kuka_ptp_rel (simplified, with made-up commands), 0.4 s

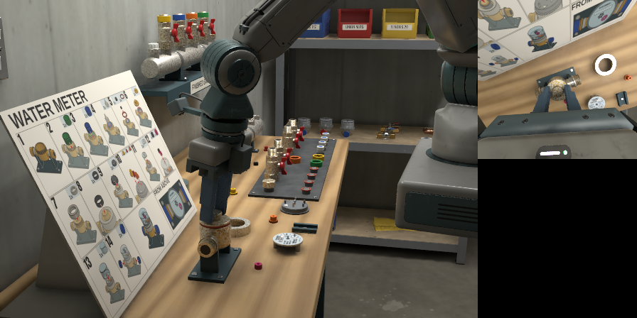R joints -70 42 -21 93 10 43 53, 413 451 87, 15 -2 -99, -10 -100 0, 28. Torso joints 509. Camera 54 1193 401, 38 -89 -27, -92 -39 -1

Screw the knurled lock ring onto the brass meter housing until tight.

PTP_REL {A1 3.02, A2 -3.92, A3 2.12, A4 2.69, A5 -1.32, A6 0.25, A7 -7.52}
